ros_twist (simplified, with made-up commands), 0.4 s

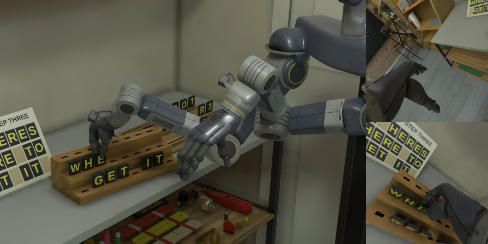R 596 -388 106, 2 -7 -100, 30 -95 8, 4, tips 15 38 125, 24 56 126, 6 57 125, -10 43 56, -22 42 51. L 505 115 261, 0 0 -100, -100 0 0, 96, tips 15 12 123, 21 -106 124, 4 -106 125, -13 -107 122, -28 -104 102. Base. Camera 1078 1220 843, -40 -85 -36, -91 42 2

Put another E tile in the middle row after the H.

right_twist: {linear: {x: 0.001, y: 0.000, z: 0.005}, angular: {x: 0.00, y: 0.00, z: 0.00}}
right_gripper: {position: 0.014}
right_thumb: {thumb_x: -0.003, thumb_y: -0.025, thumb_z: 0.003}
right_index: {index_x: 0.001, index_y: 0.021, index_z: 0.003}
right_middle: {middle_x: 0.000, middle_y: 0.021, middle_z: 0.003}
right_ring: {ring_x: 0.000, ring_y: 0.000, ring_z: 0.000}
right_little: {little_x: 0.000, little_y: 0.000, little_z: 0.000}
left_twist: {linear: {x: 0.000, y: 0.000, z: 0.000}, angular: {x: 0.00, y: 0.00, z: 0.00}}
left_gripper: {position: 0.096}
left_thumb: {thumb_x: 0.000, thumb_y: 0.000, thumb_z: 0.000}
left_index: {index_x: 0.000, index_y: 0.000, index_z: 0.000}
left_middle: {middle_x: 0.000, middle_y: 0.000, middle_z: 0.000}
left_ring: {ring_x: 0.000, ring_y: 0.000, ring_z: 0.000}
left_little: {little_x: 0.000, little_y: 0.000, little_z: 0.000}
cmd_vel: {linear: {x: 0.000, y: 0.000}, angular: {z: 0.000}}
